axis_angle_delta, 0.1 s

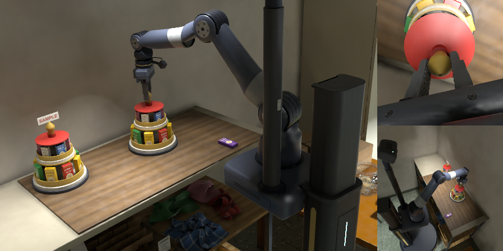R 618 179 231, -1 1 -100, -70 71 1, 30. Base. Camera -922 1008 890, 76 -50 -42, -57 -82 -6

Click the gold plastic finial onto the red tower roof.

position: 0.0 0.0 -0.2; gripper: 2.3
base: 0.0 0.0 0.0
